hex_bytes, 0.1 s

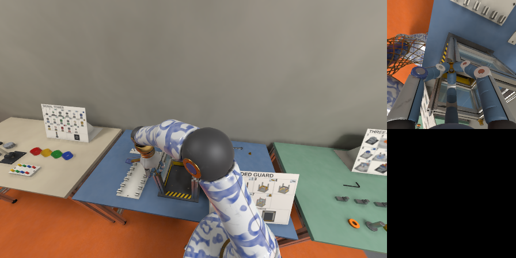R -191 594 336, 1 100 -1, 30 1 95, 8, tips 0 -12 146, 11 5 146, -10 6 146. Base. Camera 852, 0 67 74, 100 0 0

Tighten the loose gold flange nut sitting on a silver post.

7FA7F88047F3809A88FFF800800800800800800800800800800800800
